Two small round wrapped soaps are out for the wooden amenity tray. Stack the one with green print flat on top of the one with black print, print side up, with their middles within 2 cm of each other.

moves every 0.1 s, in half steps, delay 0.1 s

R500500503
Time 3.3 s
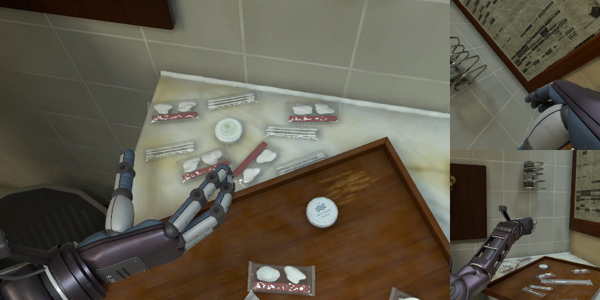C563 R479608301529508595595488472081t513490603i518589604m503590605r489590602l476588586e390636238

Rm500499500
Ri498500500m500484499r500491501l500498501
Ri496500500m500463488r500464495l502480506
Ri496500500m501453468r502447473l505455497
Ri497500500m502465463r502457456l506449473
Rl503468461
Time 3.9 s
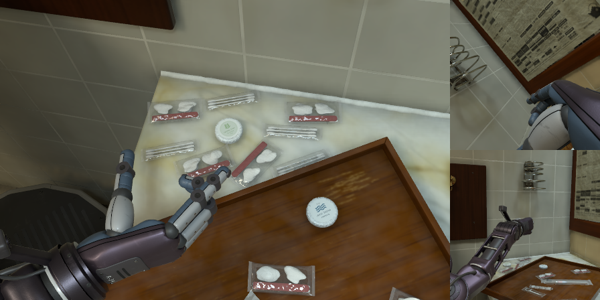C563 R479608301529508595595488472062t513490603i514589604m504540577r491536577l481542582e390636238

Rm501496489l502490471
Rm500499495l500500486
Rt500501500i500499500m500500496r500501496
R504508515492500503500t500512501i500489501r500501496
R507524532480500507500t500509501i500491501
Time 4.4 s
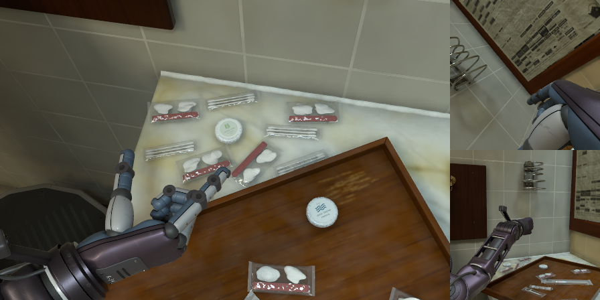C563 R479609302529510595595488473055t513493604i513585605m505536563r491534557l482532551e391637238

R511542552467500513500t500507501i500492501
R516560571455500517500
R517568580449500519500t500509501i500490501m500500499r500500499l501501499
R519570581447500520500t500501500i500499500r501500500
R519572578450500520500t500511500i500489500m500500499r500500499
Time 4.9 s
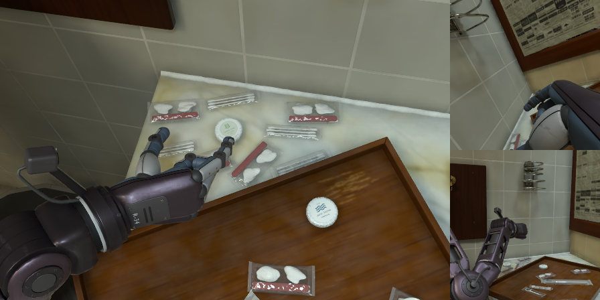C563 R483625319524549584597492477038t513504605i513573606m505536562r492534555l482533550e409640245

R518574577449502519500t500497499i500503499m500500501r500500501
R517576575449500519500t500498499i500504499m500500501e601486554
R514580575447500520500e603476560
R509570566455500517500e602450546
R507556552464500512500e599418525
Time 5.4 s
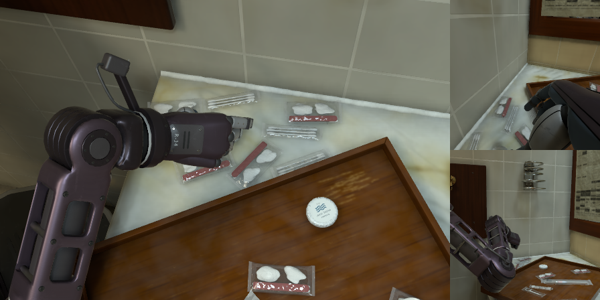C563 R487647338514583553598497478041t513502604i513576605m505536563r492534556l482533550e435634259

R505548536473500510500e590400517
R503546528474500509500e582400526
R501542522474500509500e567416539
R502530513480500507500e547438535
R500514507491500504500e522468519
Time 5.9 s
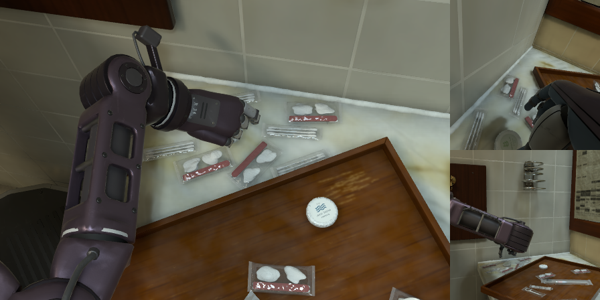C563 R489658343509594533597499477042t513502604i513576605m505536563r492534556l482533550e454612267

R497504502497498502500
hold
hold
R492508496
R488516491e496498488
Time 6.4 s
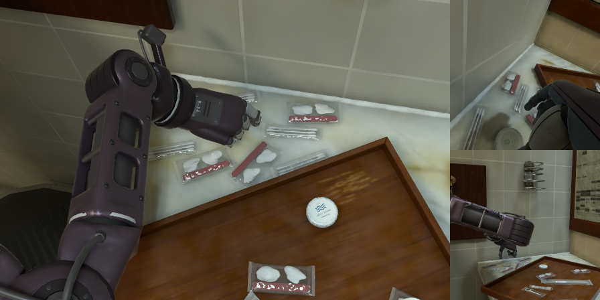C563 R488659343507595532597500478042t513502604i513576605m505536563r492534556l482533550e455611267

R491526494e500494497
R495532504t500502500i500497500e505496506
R499532508t500503500e504504512
R500526510t500507500i500492500
R499516508t500513500i500486500
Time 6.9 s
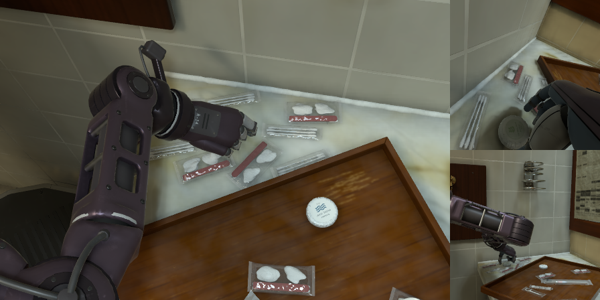C563 R488667343507595532598500478036t513505604i513572605m505536563r492534556l482533550e455611268

R498510504
R498504501t500509500i500495500
R498502501t499500500m500500499r500500499
Rt500505499i501492499m500500498r500500498l500500499
Rt500511498i501486497m500500497r500500497l500500498
Rt500513498i501485497m500500497
R498502501t501516498i502485497m500500497r500500498l500500498
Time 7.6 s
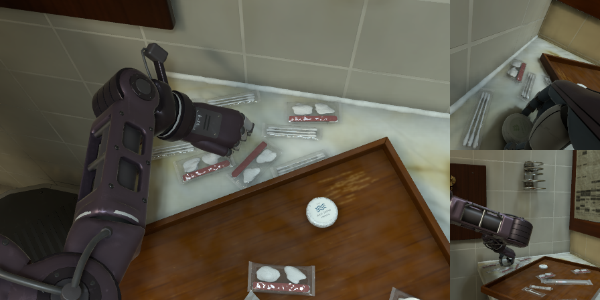C563 R488668344507595532598500478024t513513604i513563605m505537560r492534553l482533548e455612269

R498500501m500500497r500500498l500500498
R500486500500502500500r500500498e504486499
R504468495500506500500i501485497m500500497r500500498l501501498e510468497
R511448482499512498500e513450490
R521438464499518498500m500500498r500500498l500500498e510442483
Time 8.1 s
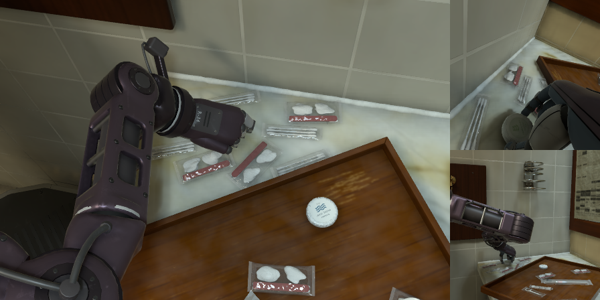C563 R489662342509595531596500473024t513513604i513563605m505537556r492534551l483534545e457606269

R533438447500524500500m500500498r500500498l500500498e504436472
R543446435500526500500e497436467
R552458426500528500500e492438463
R555470421502528499500m500501499r500501499l500501499e487456467
R557480419502528499500e483474465
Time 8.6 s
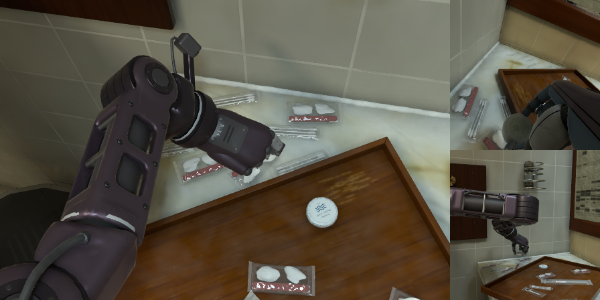C563 R501650324516594529587500451024t513513604i513563605m505537553r492534548l482534543e456591260

R557490422502526499500
R557504429500524497500
R551516441500522497500r499501499
R538526464502518499500
R522526486502514499500
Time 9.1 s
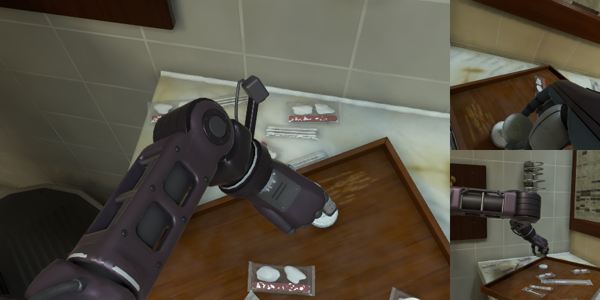C563 R516652308523594527575500434024t513513604i513563605m505538553r491535547l482535543e454591256

R510518497
hold
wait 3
R497498502
hold
R497496502
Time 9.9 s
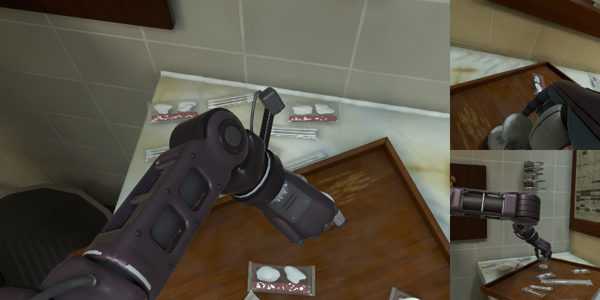C563 R517654307524593526573500432024t513513604i513563605m505538553r491535547l482535543e455592258

hold
hold
hold
R501510504
R503522508
R506530511
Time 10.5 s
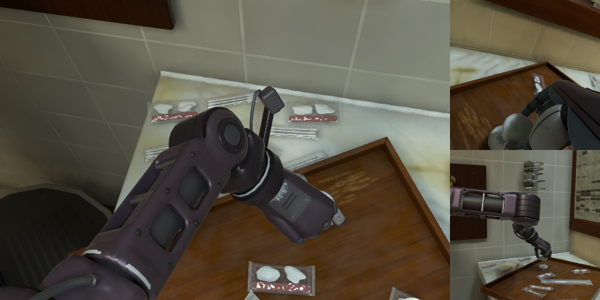C563 R517656308524593526573500432024t513513604i513563605m505538553r491535547l482535543e455593259

R507530510
R506528508
R503524508
R502516506
R501510504
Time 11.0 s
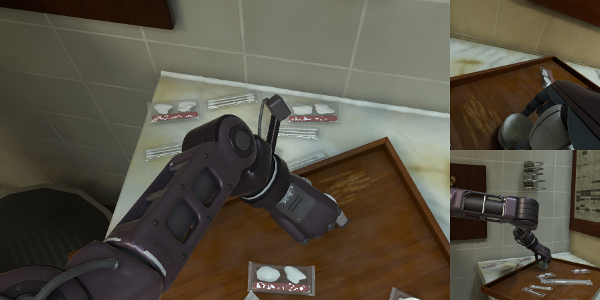C563 R519663310524593526573500432024t513513604i513563605m505538553r491535547l482535543e457596263

hold
R498500501t500515497r500501500
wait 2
Rt500508499i501492499
Rt500500501i500499500r500499500
Rt500498500i500502500
Rt500496500i500504500
Rt500494500i500507500m500499502r500500501l500500501
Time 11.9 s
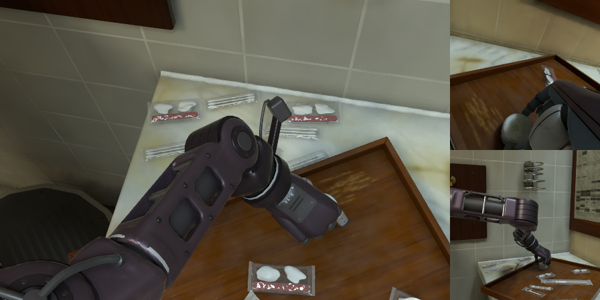C563 R520664310524593526573500432028t513511605i513565605m505538553r491535547l482535543e457596263

Rt500495500i500507500m500500505r500499503l501498502
Rt500498500i500504500m500500505l500498504
Rm500500505r500499506l500499503
R497490500t500499500i500502500m500500504
R492478496m500499504l500501503
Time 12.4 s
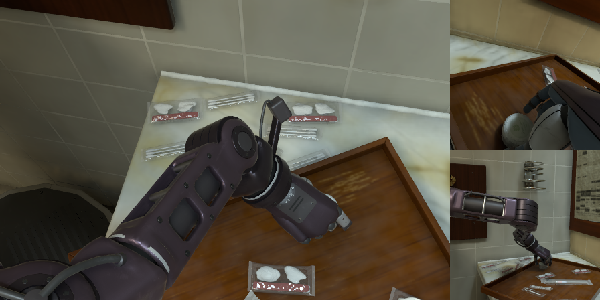C563 R520664310524593526573500432035t513507605i513571605m505537559r492534552l482533546e457596263

R482460489t500496500i500505500r500500502
R470444483t500496500m500500501l500500501
R454432479l500500501
R438430477
R434440479
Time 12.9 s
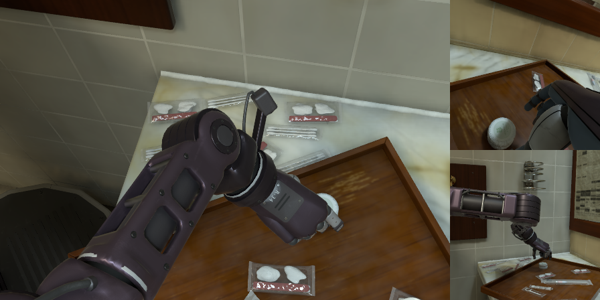C563 R512651306525593526573500432042t513502605i513576605m505537562r492534555l481534549e452590252

R445458487l501499501e477474467
R461476492e488474481
R480492497e496486495
Re499498498
hold
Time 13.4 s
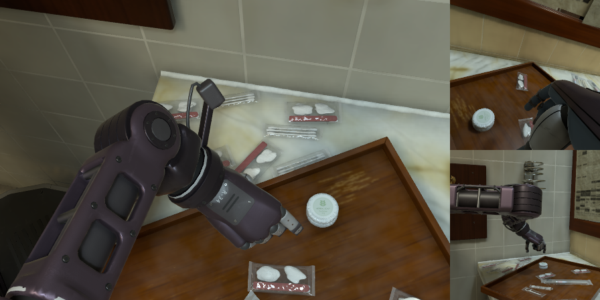C563 R502644303525593526573500432042t513502605i513577605m505537562r492534555l482533550e448586247

hold
R498498501
hold
hold
hold
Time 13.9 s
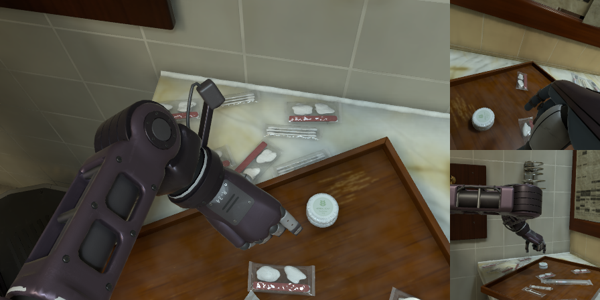C563 R502644303524593526573500432042t513502605i513577605m505537562r492534555l482533550e448586247

hold
hold
hold
hold
hold
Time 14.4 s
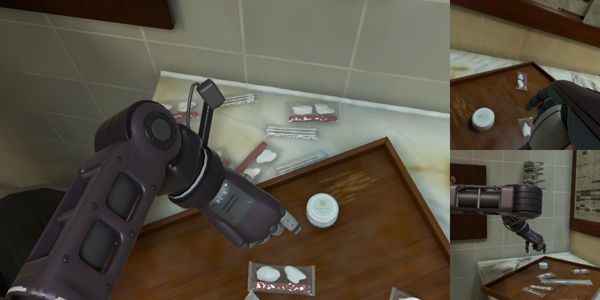C563 R502644303524593526573500432042t513502605i513577605m505537562r492534555l482533550e448586247

done
